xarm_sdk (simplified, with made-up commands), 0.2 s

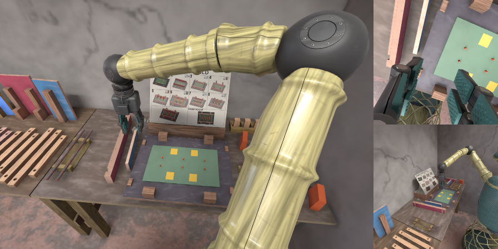R 614 2 1030, -1 -1 -100, 1 -100 1, 46. Base. Camera 117 -199 1492, 75 -1 -67, 1 -100 3
arm.set_servo_cartesian([613.9, 1.8, 1029.6, 179.7, 0.7, 0.8])
arm.set_gripper_position(353)
base.move(0.0, 0.0, 0.0)

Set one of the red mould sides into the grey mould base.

arm.set_servo_cartesian([647.7, 38.9, 1005.4, 179.9, -0.1, 1.2])
base.move(0.2, 0.0, 0.0)
